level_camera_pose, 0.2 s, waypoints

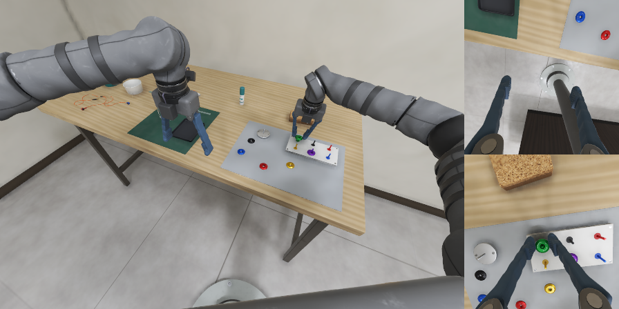R 287 518 575, 7 98 16, 92 0 -40, 27. L -129 373 376, 0 100 0, 92 0 -39, 124. Camera 562, 0 75 66, 100 0 0
R572629394507598516592500460027 L468593344500600500592500461124

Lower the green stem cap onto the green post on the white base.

R572632394507598517592500460024
